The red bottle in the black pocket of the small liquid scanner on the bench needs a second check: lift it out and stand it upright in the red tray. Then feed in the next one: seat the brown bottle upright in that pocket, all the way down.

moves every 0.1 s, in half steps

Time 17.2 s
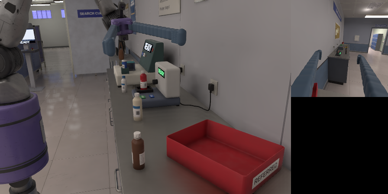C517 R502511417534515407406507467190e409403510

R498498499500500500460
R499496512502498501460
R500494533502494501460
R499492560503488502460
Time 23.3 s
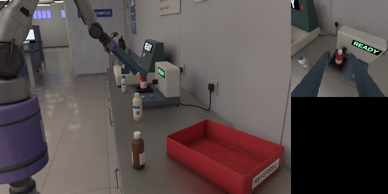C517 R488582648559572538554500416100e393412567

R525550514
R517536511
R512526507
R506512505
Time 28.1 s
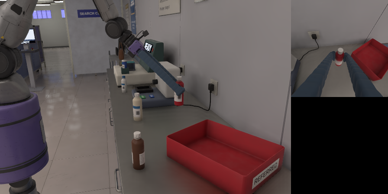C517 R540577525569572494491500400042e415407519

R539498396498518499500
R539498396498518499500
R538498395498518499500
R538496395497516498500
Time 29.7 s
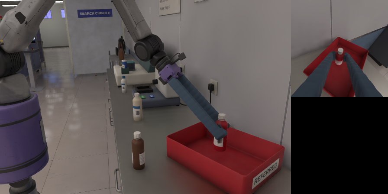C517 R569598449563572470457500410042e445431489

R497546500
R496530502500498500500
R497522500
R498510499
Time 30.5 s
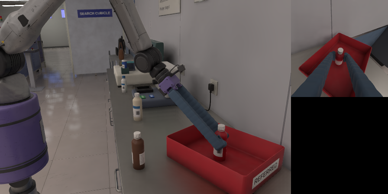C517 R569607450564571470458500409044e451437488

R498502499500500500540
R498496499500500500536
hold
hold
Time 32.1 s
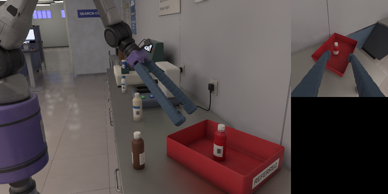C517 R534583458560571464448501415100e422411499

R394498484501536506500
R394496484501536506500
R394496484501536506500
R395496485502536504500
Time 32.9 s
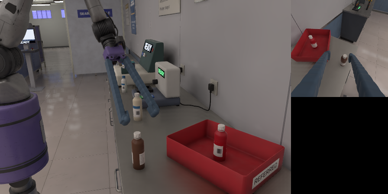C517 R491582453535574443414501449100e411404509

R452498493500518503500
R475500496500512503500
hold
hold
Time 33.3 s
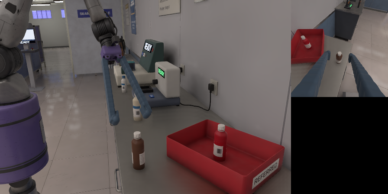C517 R484582452529575440410500457099e410404511

hold
R500510493
R504528485
R511548479
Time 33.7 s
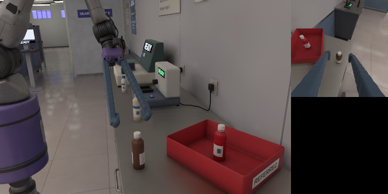C517 R485585451528575440410500457099e414406510

R512560474
R512564471
R511562473
R510552477
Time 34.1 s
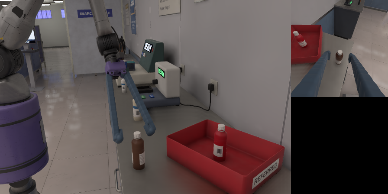C517 R488599445528575440409500458099e429416508

R509540482
R505530484
R503522487
R502510494
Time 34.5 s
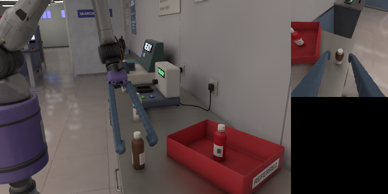C517 R489607442528575440409500457099e437422505

R500502497
R498498499
R498498499500498500460
R500496500500498500460
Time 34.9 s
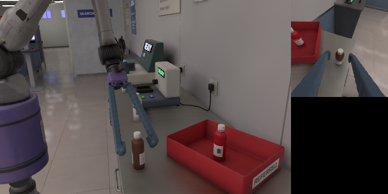C517 R490607441528575440410500457099e437422505

R498496499500500500460
R497498500500500500460
R497498500500500500475
hold
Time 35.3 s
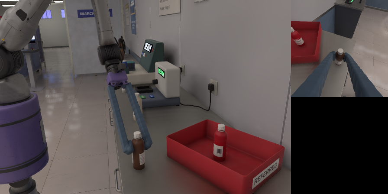C517 R490607442529575440410500457043e437422505

R498494499
R500482500
R500464500
R498442499
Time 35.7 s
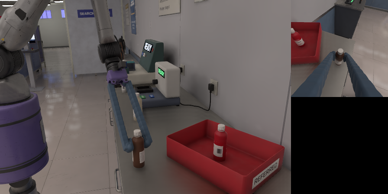C517 R490604442528575440410500457042e434420505

R498426499
R498420499
R500426500
R500442500
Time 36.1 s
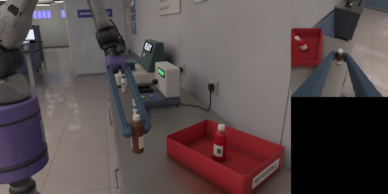C517 R490589442529575441410500457042e419409504

R500458500
R500476500
hold
hold
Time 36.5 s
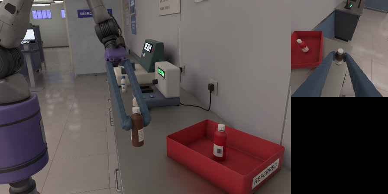C517 R490583442529575440410500457042e414406504

R498498499
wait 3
R498496499
hold
hold
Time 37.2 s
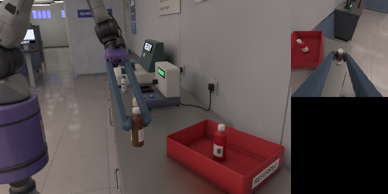C517 R490583441529575440410500457042e415406504

hold
R501494518500496500500
R504490544500490500500
R508484572500484500500
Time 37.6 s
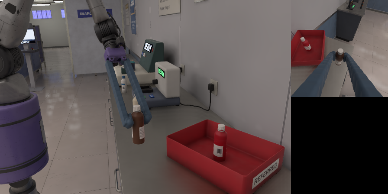C517 R491582448532574441412500453042e413405506

R513482591500480500500
R515482602502476501500
R514482607503474500500
R514480607503474500500
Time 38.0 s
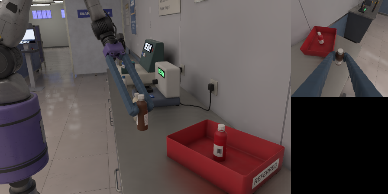C517 R494579470542574447422500438042e407403516

R515480605504474501500
R516480608503474502500
R516480608503474500500
R514480609503474500500
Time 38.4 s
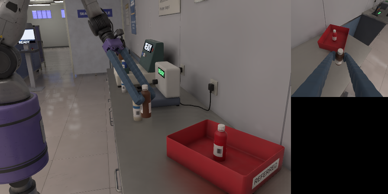C517 R498575493550574456434500425042e400400523

R513482608503474500500
R510484609503474502500
R509486610502474501500
R507486609503474500500
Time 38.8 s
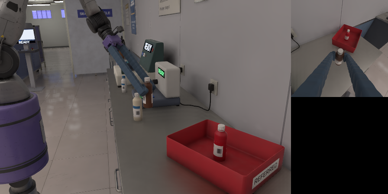C517 R500573517557574465449499414042e395399529

R509486610503472500500
R504488609504474501500
R504488609504474501500
R502490610503474500500
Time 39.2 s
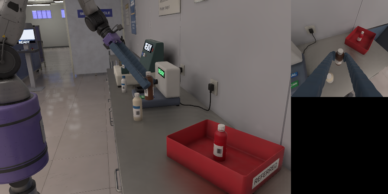C517 R502571541562575477466499406042e390399534

R500492611503474500500
R500494611503474500500
R499494610502476501500
R496494610502476501500
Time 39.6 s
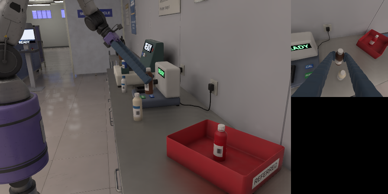C517 R502570564565575488483499402042e389400540

R493496611503476500500
R492498610503476500500
R492498610503476500500
R490500608502476501500
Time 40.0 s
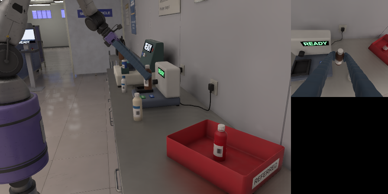C517 R500571588567575499499499400042e388401547

R489502610504478501500
R487504609504478501500
R484502609503478500500
R483502608502478501500
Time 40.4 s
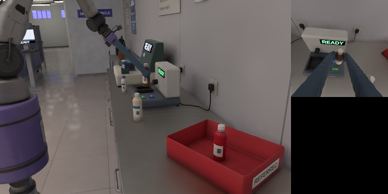C517 R498572612566575509514499401042e387404555

R484504609502478501500
R484504609503478500500
R484504609503480500500
R484508606503480500500
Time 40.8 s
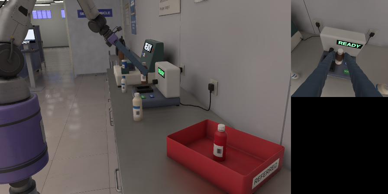C517 R494574636564575518528499404042e388408563

R486518600503482500500
R489538577503486500500
R491556551503492500500
R497554523
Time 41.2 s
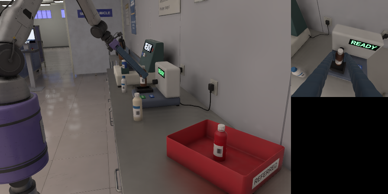C517 R493585651562575523535500406042e391416574

R498542506
R497530498
R498520496
R500512497
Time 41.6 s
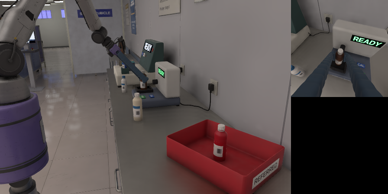C517 R493591651562575524536500407042e394420579

hold
hold
R498502499499500502540
R498502499500500500540
